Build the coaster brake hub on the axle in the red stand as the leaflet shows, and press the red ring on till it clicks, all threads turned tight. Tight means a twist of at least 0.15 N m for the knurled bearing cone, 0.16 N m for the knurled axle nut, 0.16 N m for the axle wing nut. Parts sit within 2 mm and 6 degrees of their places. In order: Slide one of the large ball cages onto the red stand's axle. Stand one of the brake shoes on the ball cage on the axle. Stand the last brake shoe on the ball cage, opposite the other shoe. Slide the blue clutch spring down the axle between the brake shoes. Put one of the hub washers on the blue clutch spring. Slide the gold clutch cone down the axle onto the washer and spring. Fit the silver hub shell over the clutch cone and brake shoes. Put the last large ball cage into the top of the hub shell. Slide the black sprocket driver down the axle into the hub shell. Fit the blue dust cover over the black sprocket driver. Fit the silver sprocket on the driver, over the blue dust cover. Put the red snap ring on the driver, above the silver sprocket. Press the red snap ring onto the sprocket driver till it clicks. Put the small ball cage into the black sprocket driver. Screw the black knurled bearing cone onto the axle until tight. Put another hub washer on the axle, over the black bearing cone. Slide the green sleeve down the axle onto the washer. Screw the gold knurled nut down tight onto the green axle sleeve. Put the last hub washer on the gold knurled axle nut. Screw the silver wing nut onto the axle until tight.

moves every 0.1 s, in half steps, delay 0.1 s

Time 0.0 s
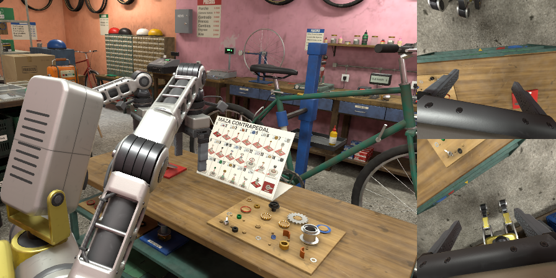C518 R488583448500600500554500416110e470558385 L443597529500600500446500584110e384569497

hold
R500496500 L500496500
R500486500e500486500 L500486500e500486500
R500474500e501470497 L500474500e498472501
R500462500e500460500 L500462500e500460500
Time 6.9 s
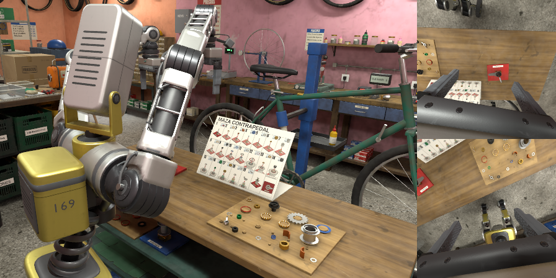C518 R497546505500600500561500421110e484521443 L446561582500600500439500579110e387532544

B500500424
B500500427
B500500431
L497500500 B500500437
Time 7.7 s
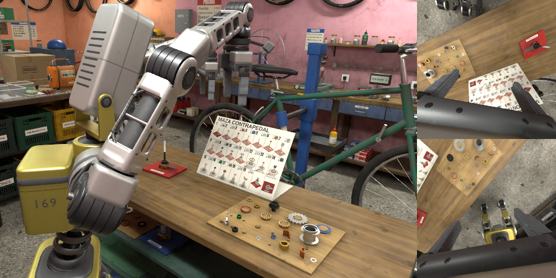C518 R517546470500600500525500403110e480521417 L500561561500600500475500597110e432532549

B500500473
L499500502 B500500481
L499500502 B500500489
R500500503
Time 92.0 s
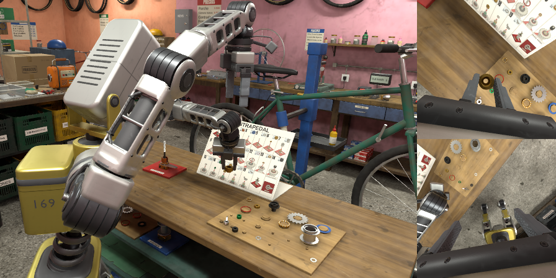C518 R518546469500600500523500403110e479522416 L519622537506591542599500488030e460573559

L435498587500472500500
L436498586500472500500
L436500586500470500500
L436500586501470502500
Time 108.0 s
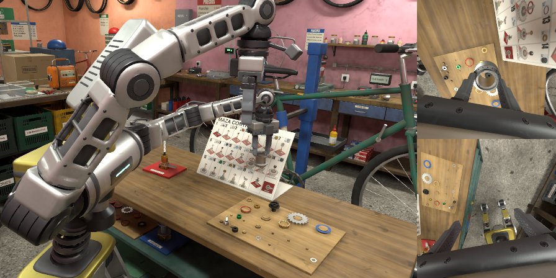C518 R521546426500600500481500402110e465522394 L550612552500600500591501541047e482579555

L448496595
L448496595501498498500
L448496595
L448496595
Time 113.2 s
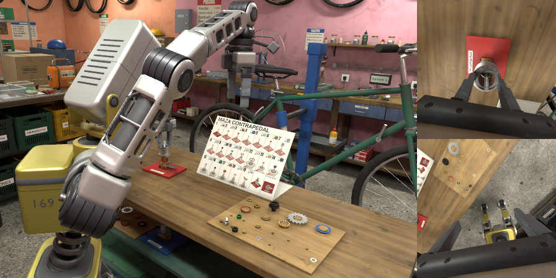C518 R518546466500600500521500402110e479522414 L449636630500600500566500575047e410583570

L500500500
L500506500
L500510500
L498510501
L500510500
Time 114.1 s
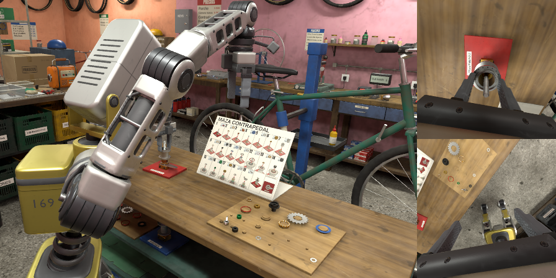C518 R518546466500600500521500402110e479522414 L449640630500600500566500575047e410583570

L500514500
L501500502
hold
L502492499
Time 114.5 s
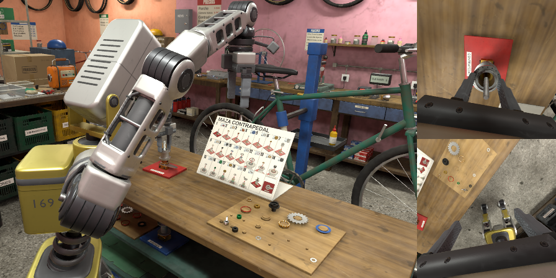C518 R518546467500600500521500402110e479522414 L449641631500600500566500575047e410583570

hold
hold
hold
L498498501
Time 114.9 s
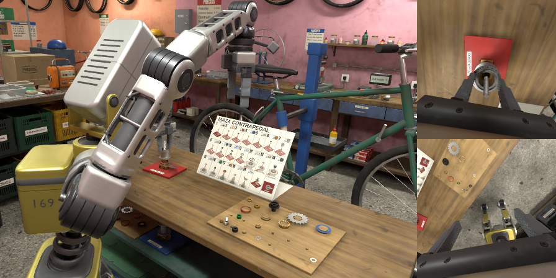C518 R518546466500600500521500402110e479522414 L449640630500600500566500575047e410583570

L497496502
hold
hold
hold
L499502498
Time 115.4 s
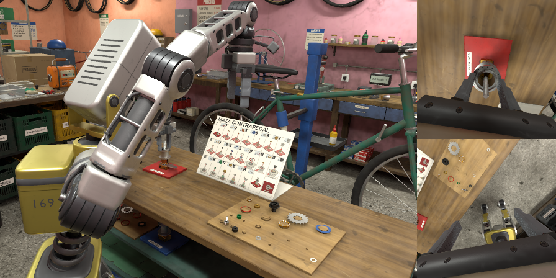C518 R518546466500600500521500402110e479522414 L449640631500600500566500575047e410583570

L499506498
L500510500
L500500500
hold
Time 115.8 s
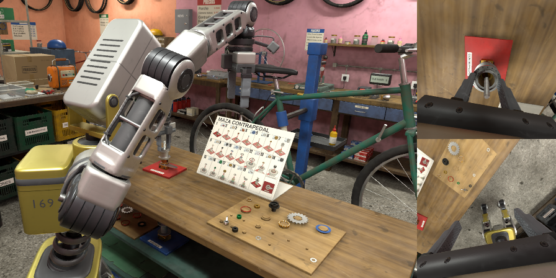C518 R518546466500600500521500402110e479522414 L448640630500600500566500575047e410583570

hold
hold
hold
hold
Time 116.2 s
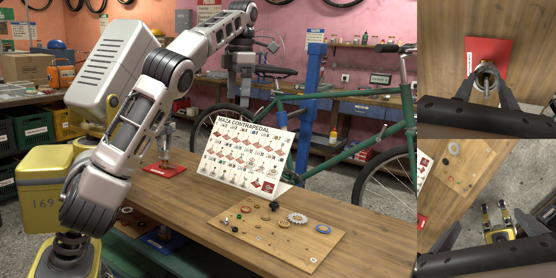C518 R518546466500600500521500402110e479522414 L448640630500600500566500575047e410583570

hold
L499496503
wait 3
L500500500
L500506500
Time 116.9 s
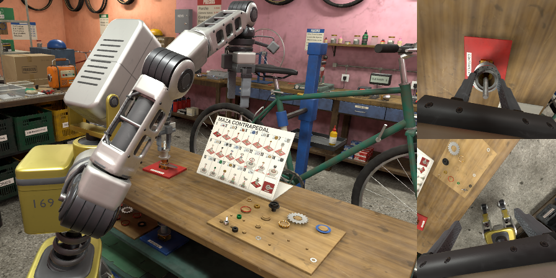C518 R518546466500600500521500402110e479522414 L448640631500600500566500575047e410583570

L500510500
L500500500
hold
hold
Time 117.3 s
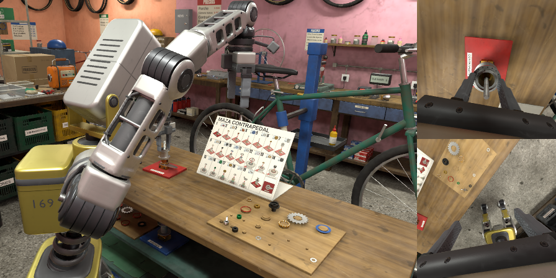C518 R518546466500600500521500402110e479522414 L448640631500600500566500575047e410583570

L500498500
hold
hold
L502498499502500503500
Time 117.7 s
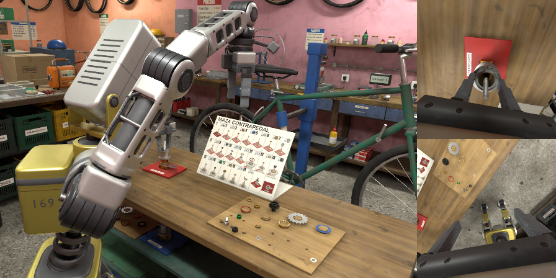C518 R518546466500600500521500402110e479522414 L448640631500600500566500575047e410583570

L502496496506500506500
L502494496507500507500
L502494496507500507500
hold
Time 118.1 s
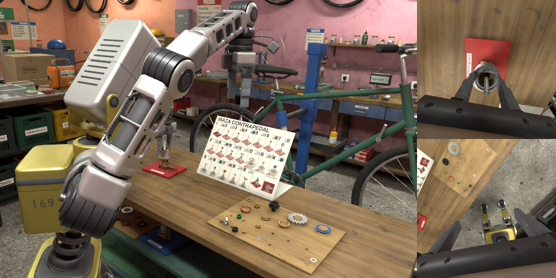C518 R518546466500600500521500402110e479522414 L449639630496600504566500575047e409583569

L500498500501500502500
hold
hold
L502500499
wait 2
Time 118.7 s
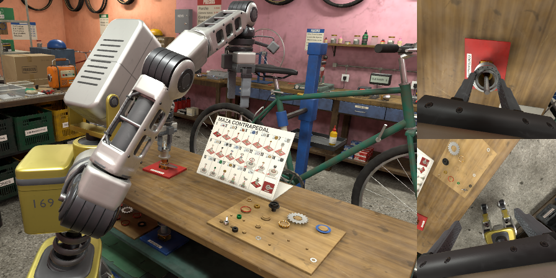C518 R518546466500600500521500402110e479522414 L449639630494600505566500575047e409583569

L500504500
L500508500
L500510500
L500498500
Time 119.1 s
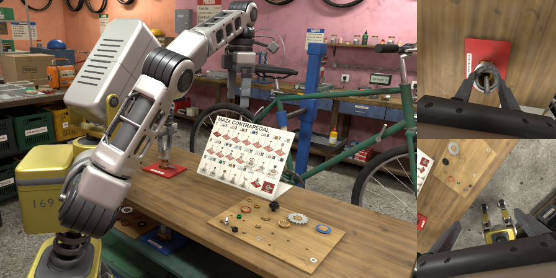C518 R518546466500600500521500402110e479522414 L449640630494600505566500575047e409583569

hold
hold
hold
hold
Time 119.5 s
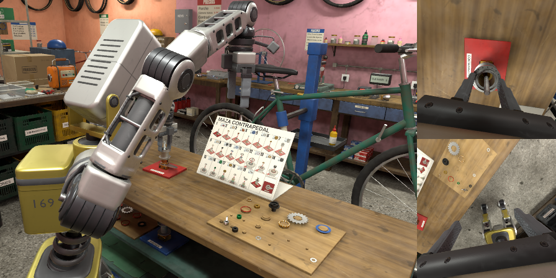C518 R518546466500600500521500402110e479522414 L449640630494600505566500575047e409583569

hold
hold
L500500500
L500502500
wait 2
L500504500
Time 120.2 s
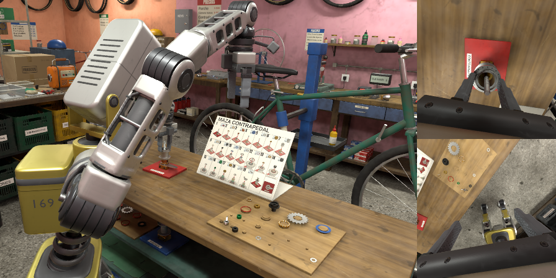C518 R518546466500600500521500402110e479522414 L449640630494600505566500575047e409583569

hold
L500500500
hold
hold
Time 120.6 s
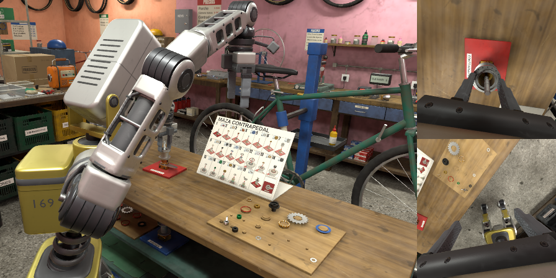C518 R518546466500600500521500402110e479522414 L449640630494600505566500575047e409583569

hold
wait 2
L500486500501500502500
L500474500
L500466500501500502500
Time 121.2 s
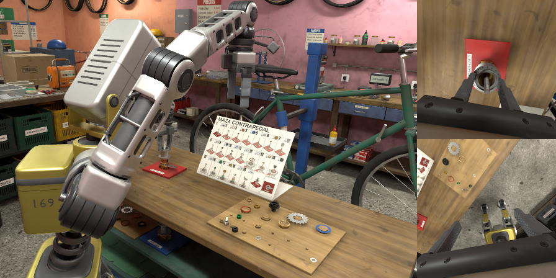C518 R518546466500600500521500402110e479522414 L449637630493600506566500575047e409582569

L498460501
L501448502501500502500
L503434501
L502426499
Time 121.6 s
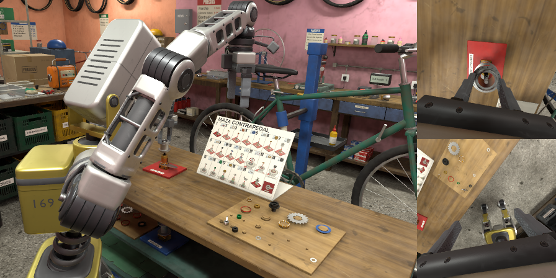C518 R518546466500600500521500402110e479522414 L449628630492599506566500575047e410582570

L502426499
L512440489
L523458480
L526474478
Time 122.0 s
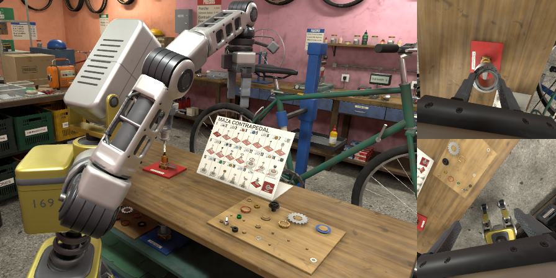C518 R518546466500600500521500402110e479522414 L451614629492600506566500575047e413581570

L523488480
L515496487
hold
hold
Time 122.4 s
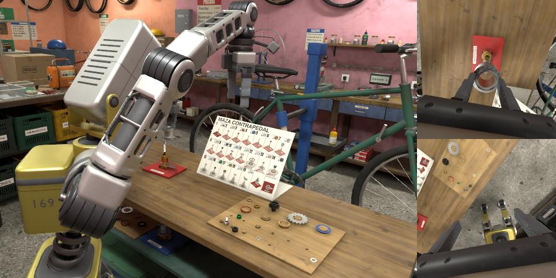C518 R518546466500600500521500402110e479522414 L455612625492599507566500575047e414581570

hold
L490504482
L481514465
L478528460
L483544463
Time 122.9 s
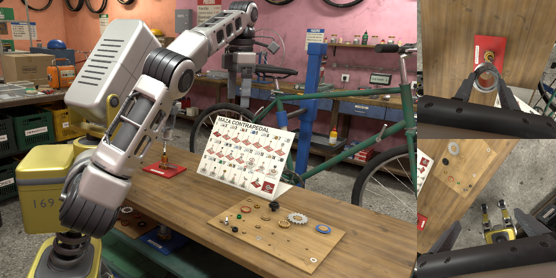C518 R518546466500600500521500402110e479522414 L453613622492599507566500575047e409581569

L490564478
L496578493
L500576500
L500564500
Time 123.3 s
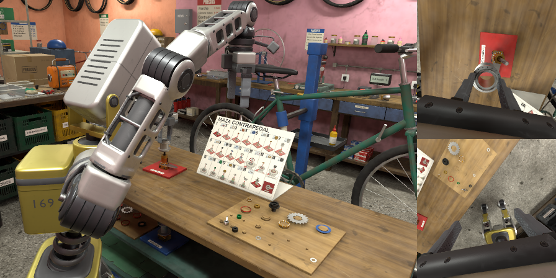C518 R518546466500600500521500402110e479522414 L450629617492599506566500575047e400581567

L500548500
L498538501
L501532502e498506501
L501526502e500508500
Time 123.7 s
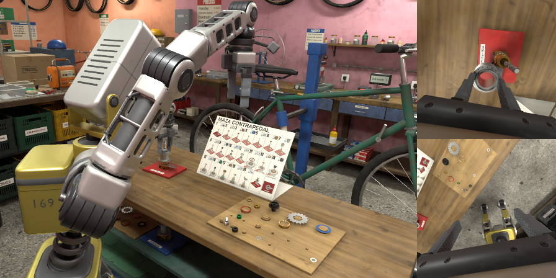C518 R518546466500600500521500402110e479522414 L450639617492599506566500575047e400581567

L501514502
hold
hold
hold
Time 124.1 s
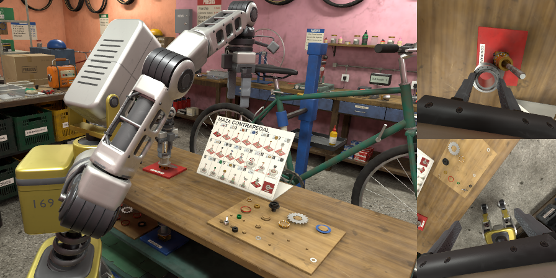C518 R518546466500600500521500402110e479522414 L450643617492599506566500575047e400582567

hold
L499500503
L499500506
hold
L499498503
L499498503
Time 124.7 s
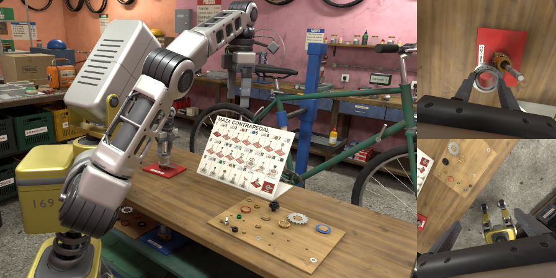C518 R518546466500600500521500402110e479522414 L450643618492599506566500575047e400582567

L499498503
hold
hold
hold
L502498484
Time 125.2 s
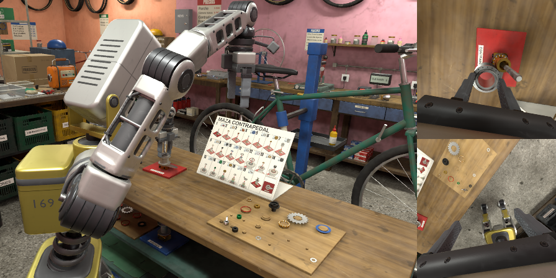C518 R518546466500600500521500402110e479522414 L450643619492599506566500575047e401582567

L502500467
L497504449
L493508432
L491512422
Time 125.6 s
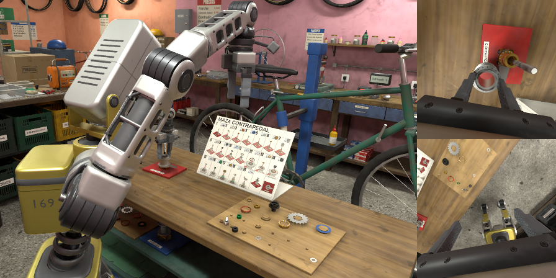C518 R518546466500600500521500402110e479522414 L450644612492599507566500575047e397581566

L489516423e459496482
L492528445499500498500e472502487
L496540469
L499542488
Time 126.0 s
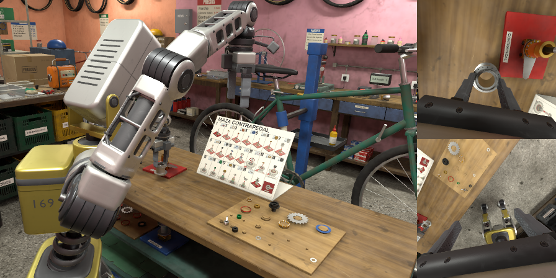C518 R518546466500600500521500402110e479522414 L448648597493599507566500575047e388580563

L501536497
L500522500
L500512500500500500513
hold
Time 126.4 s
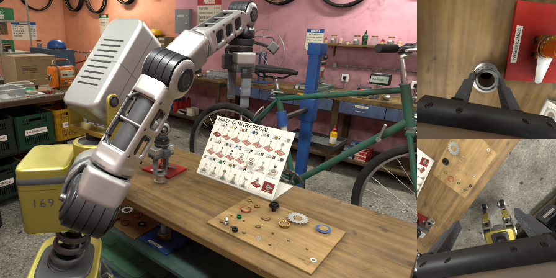C518 R518546466500600500521500402110e479522414 L448656596493600506566500575047e389580563

hold
L500500500
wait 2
L500482500
L501466502501500502460
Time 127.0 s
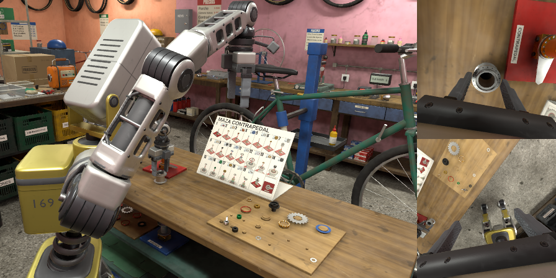C518 R518546466500600500521500402110e479522414 L448656596493600507566500575060e390580563

L508462509502498503460
L520468523504496507461
L535480541511492512500
L546492558514490517500
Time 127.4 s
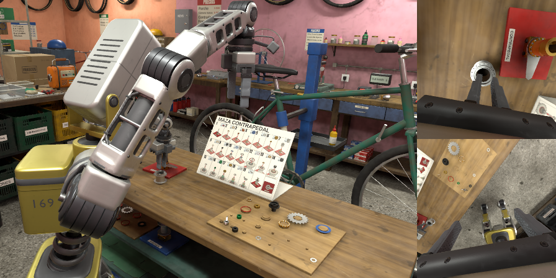C518 R518546466500600500521500402110e479522414 L451648599489599509565500576002e395580565

L554496565514488517500
L551498565514488517500
L540502562515488519500
L527508561515490519500
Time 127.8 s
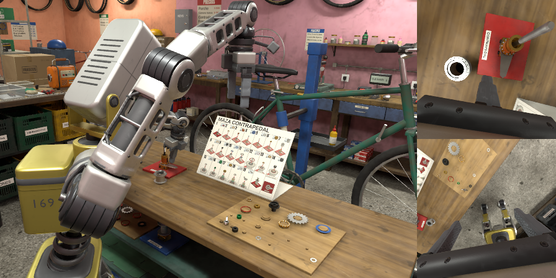C518 R518546466500600500521500402110e479522414 L461647611477596516559500581000e410583570

L496518551510494515500
L470526537507498510500
L463522527
L472512519504502502500
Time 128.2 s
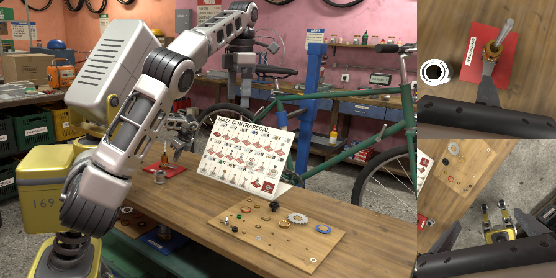C518 R518546466500600500521500402110e479522414 L461651622465591522554501584000e421586570

L478506515
L483504511
L490500507
L497500502
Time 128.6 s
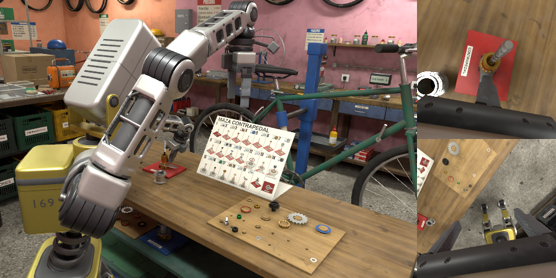C518 R518546466500600500521500402110e479522414 L456653625465591524555500584000e419586570

hold
L500500500
hold
L498500501
L497500502
L497500502
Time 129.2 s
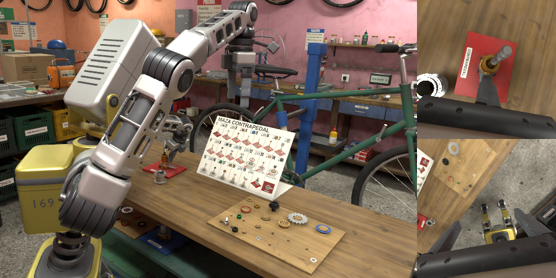C518 R518546466500600500521500402110e479522414 L455653626465591524555500583000e419586570

L497500502
L497500502
L497500502
L497500502
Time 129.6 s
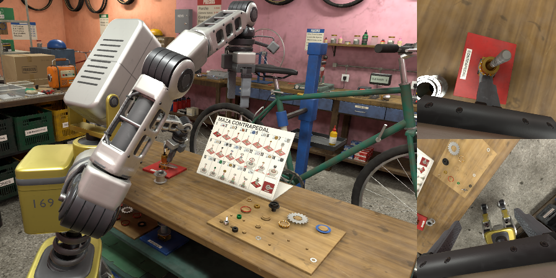C518 R518546466500600500521500402110e479522414 L455653626465591524555500583000e419586570

L497500502
hold
hold
hold
L498500501
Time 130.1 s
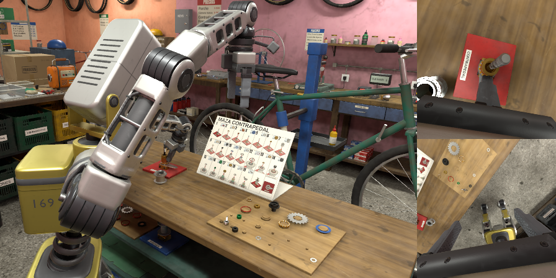C518 R518546466500600500521500402110e479522414 L454653627465591524555500583000e418586570

L497500502
hold
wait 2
L503500498
L507500496500500500540
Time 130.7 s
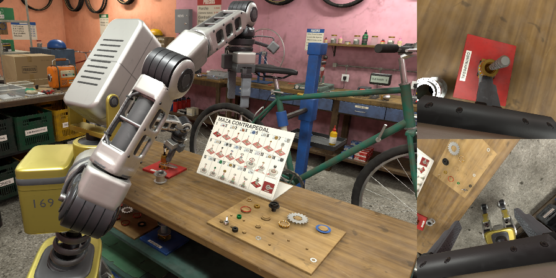C518 R518546466500600500521500402110e479522414 L454653627465591524555500583000e418586570

L507500496500500500540
L503500498500500500526
hold
hold
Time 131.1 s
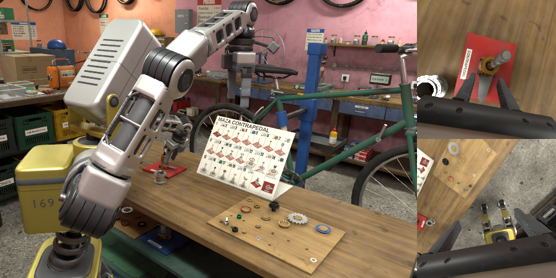C518 R518546466500600500521500402110e479522414 L455653626465591524555500583044e419586570

L492500506
L483500511
L478500515
L478500515
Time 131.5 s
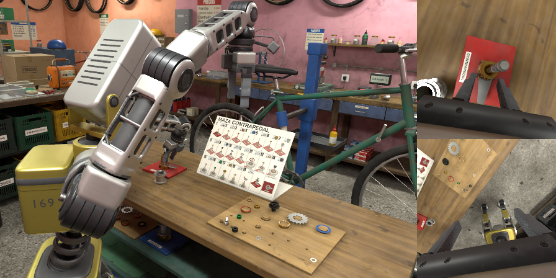C518 R518546466500600500521500402110e479522414 L453653628465591524555500583044e418586570

L480500513
L481500511
L487500506
hold
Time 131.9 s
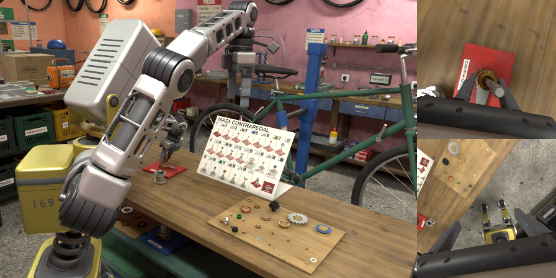C518 R518546466500600500521500402110e479522414 L448653630465591524555500583044e416586570

hold
L500500500500500500482
hold
hold
L500500500
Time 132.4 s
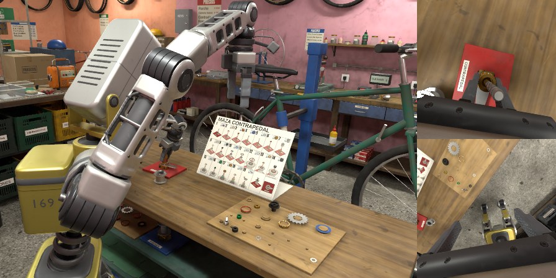C518 R518546466500600500521500402110e479522414 L448653631465591524555499583031e416586570

L500500500500500500514
hold
hold
hold
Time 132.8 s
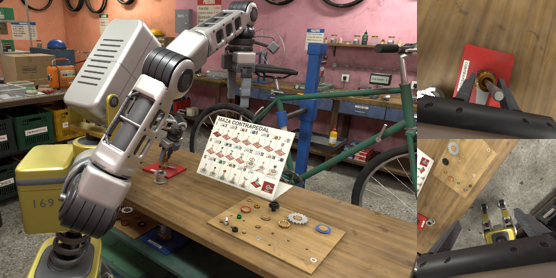C518 R518546466500600500521500402110e479522414 L448653631465591524555499583045e416586570

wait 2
L517496489
L533492478498500501515
L546488471497500499500
L551484468497500495500
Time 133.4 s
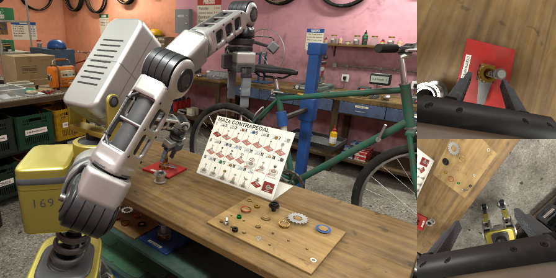C518 R518546466500600500521500402110e479522414 L453652627465591523555500583060e417586570

L557478459495500489500
L555476453490500485500
L528482445487502480500
L495494436484504477500
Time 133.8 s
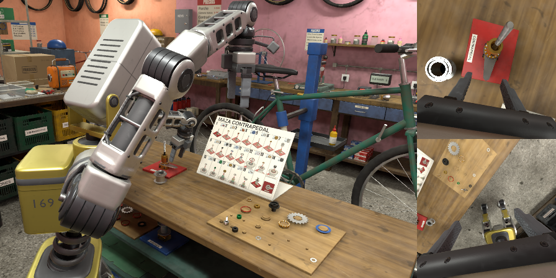C518 R518546466500600500521500402110e479522414 L465647618473595518555500583060e419586570

L464504435484504477500
L449510438484504480500e406482482
L445512440484504480500e406488474
L449512443485506481500
